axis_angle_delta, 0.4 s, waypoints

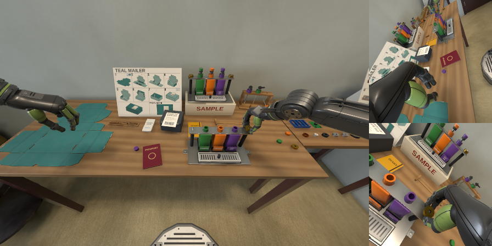R 491 -287 140, 0 0 -100, 99 14 0, 20, tips 15 29 124, 25 64 126, 6 65 125, -10 41 57, -22 41 52. L 399 399 237, 0 0 -100, -47 88 0, 14, tips 15 -32 124, 23 -61 126, 7 -61 125, -10 -40 66, -21 -39 59. Base. Head 0 43. Camera 105 1 531, 73 0 -68, 0 -100 0

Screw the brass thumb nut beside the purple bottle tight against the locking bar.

right position: 0.1 0.0 0.0; rotation: 0.00 0.00 -1.00 45.2; gripper: 0.5; thumb: 0.3 2.7 -1.0; index: -0.3 -1.5 -0.5; middle: -0.1 -1.5 -0.6; ring: -0.1 0.2 -0.2; little: 0.0 0.1 -0.1
left position: 0.0 0.0 0.0; thumb: 0.0 0.0 0.0; index: 0.0 -0.1 0.0; middle: 0.0 -0.1 -0.1; ring: 0.0 0.0 0.0; little: 0.0 0.0 0.0
base: 0.0 0.0 0.0
head: 0.1 0.0
